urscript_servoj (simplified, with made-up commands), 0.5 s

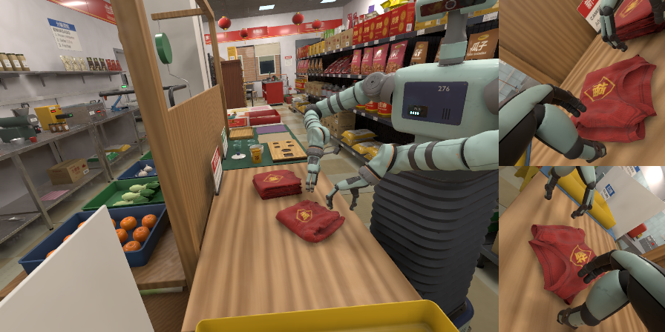R joints 37 64 -53 121 55 -56 46, 431 -176 891, 8 2 -100, 78 62 8, 53, tips 13 7 105, 18 72 105, 3 72 106. L joints 78 39 -93 111 39 -65 100, 457 -1 901, 16 -5 -99, -83 53 -16, 51, tips 13 -7 105, 18 -70 105, 4 -72 105. Torso joints 294. Base. Camera 956 493 1333, -34 -86 -37, -91 41 -10
right: servoj([0.6401, 1.1136, -0.9243, 2.1189, 0.9596, -0.9712, 0.8079])
right: rq_move(87)
right: set_thumb([0.013, 0.007, 0.105])
right: set_index([0.018, 0.072, 0.105])
right: set_middle([0.003, 0.072, 0.106])
left: servoj([1.3554, 0.6828, -1.6282, 1.9405, 0.6892, -1.1423, 1.7505])
left: rq_move(93)
left: set_thumb([0.013, -0.007, 0.105])
left: set_index([0.018, -0.070, 0.105])
left: set_middle([0.004, -0.072, 0.105])
set_torso([0.294])
set_base([0.000, 0.000, 0.0000])

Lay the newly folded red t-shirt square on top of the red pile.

right: servoj([0.6471, 1.0640, -0.9288, 2.0553, 0.9227, -0.9510, 0.7898])
right: rq_move(86)
right: set_thumb([0.013, 0.006, 0.105])
right: set_index([0.018, 0.073, 0.105])
left: servoj([1.3249, 0.5253, -1.6014, 1.8954, 0.8209, -1.4793, 1.9815])
left: rq_move(102)
left: set_thumb([0.013, -0.008, 0.105])
left: set_middle([0.004, -0.070, 0.105])
set_base([0.000, 0.000, -0.0001])
